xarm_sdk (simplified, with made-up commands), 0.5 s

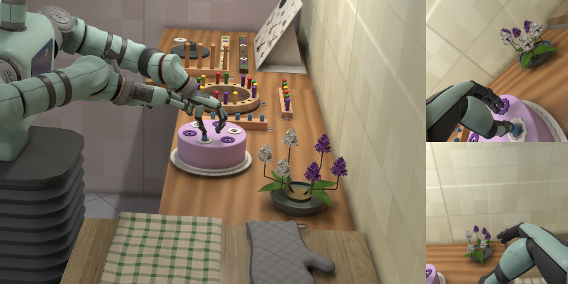R 441 -212 284, 34 69 -64, 93 -34 12, 81, tips 13 -10 103, 18 89 104, 3 90 105. L 524 61 120, 14 2 -99, -97 -18 -14, 23, tips 13 -20 105, 20 -56 106, 5 -56 105. Base. Camera 596 -1657 857, -4 91 -41, 100 6 4
right.set_servo_cartesian([441.2, -212.4, 283.5, 169.5, -49.6, 77.9])
right.set_gripper_position(850)
right.move_thumb(12.6, -10.3, 103.3)
right.move_index(17.8, 89.0, 104.3)
right.move_middle(3.4, 89.6, 105.3)
left.set_servo_cartesian([523.7, 61.5, 119.6, -172.1, -0.1, -79.8])
left.set_gripper_position(242)
left.move_thumb(13.3, -20.4, 105.1)
left.move_index(20.1, -56.0, 105.5)
left.move_middle(5.5, -55.8, 104.9)
base.move(0.0, 0.0, 0.0)

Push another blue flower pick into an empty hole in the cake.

right.set_servo_cartesian([440.8, -212.4, 283.7, 169.4, -49.6, 78.0])
left.set_servo_cartesian([523.8, 62.3, 127.4, -171.9, -0.1, -79.8])
left.set_gripper_position(252)
left.move_thumb(12.8, -21.0, 104.4)
left.move_index(20.1, -58.0, 105.0)
left.move_middle(5.5, -57.8, 104.9)
